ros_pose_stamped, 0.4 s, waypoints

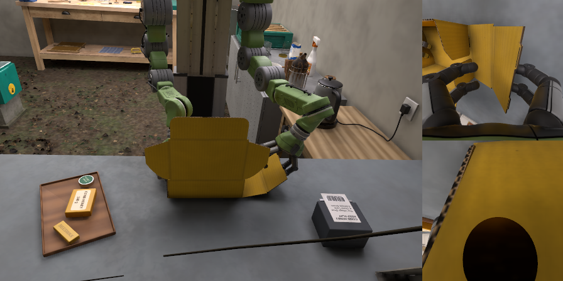R 581 -121 14, 56 -9 -82, 6 100 -6, 5, tips 18 -15 128, 18 7 125, -18 6 128, -18 -15 129. L 568 217 68, 0 -44 -90, 1 90 -44, 46, tips 18 31 131, 18 -31 131, -18 -31 131, -18 31 131. Base. Camera 1347 -79 674, -84 9 -54, 7 100 6
right_pose: {position: {x: 0.5813, y: -0.1209, z: 0.0142}, orientation: {x: 0.020, y: 0.955, z: -0.040, w: 0.295}}
right_gripper: {position: 0.0053}
right_thumb: {thumb_x: 0.0176, thumb_y: -0.0147, thumb_z: 0.1282}
right_index: {index_x: 0.0184, index_y: 0.0066, index_z: 0.1250}
right_middle: {middle_x: -0.0184, middle_y: 0.0065, middle_z: 0.1282}
right_ring: {ring_x: -0.0184, ring_y: -0.0146, ring_z: 0.1290}
left_pose: {position: {x: 0.5683, y: 0.2166, z: 0.0684}, orientation: {x: 0.003, y: 0.974, z: -0.225, w: 0.001}}
left_gripper: {position: 0.0464}
left_thumb: {thumb_x: 0.0184, thumb_y: 0.0313, thumb_z: 0.1310}
left_index: {index_x: 0.0184, index_y: -0.0311, index_z: 0.1308}
left_middle: {middle_x: -0.0184, middle_y: -0.0308, middle_z: 0.1306}
left_ring: {ring_x: -0.0184, ring_y: 0.0308, ring_z: 0.1311}
base: {forward: 0.0000, left: 0.0000, turn_left: 0.000}

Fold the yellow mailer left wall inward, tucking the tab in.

right_pose: {position: {x: 0.5801, y: -0.1204, z: -0.0026}, orientation: {x: 0.023, y: 0.958, z: -0.037, w: 0.283}}
right_gripper: {position: 0.0000}
right_thumb: {thumb_x: 0.0181, thumb_y: -0.0023, thumb_z: 0.1229}
right_index: {index_x: 0.0184, index_y: -0.0054, index_z: 0.1181}
right_middle: {middle_x: -0.0184, middle_y: -0.0104, middle_z: 0.1171}
right_ring: {ring_x: -0.0184, ring_y: 0.0060, ring_z: 0.1182}
left_pose: {position: {x: 0.5693, y: 0.1881, z: 0.1111}, orientation: {x: 0.006, y: 0.940, z: -0.340, w: -0.003}}
left_gripper: {position: 0.0455}
left_thumb: {thumb_x: 0.0185, thumb_y: 0.0308, thumb_z: 0.1309}
left_index: {index_x: 0.0184, index_y: -0.0312, index_z: 0.1308}
left_middle: {middle_x: -0.0184, middle_y: -0.0313, middle_z: 0.1308}
left_ring: {ring_x: -0.0184, ring_y: 0.0307, ring_z: 0.1301}
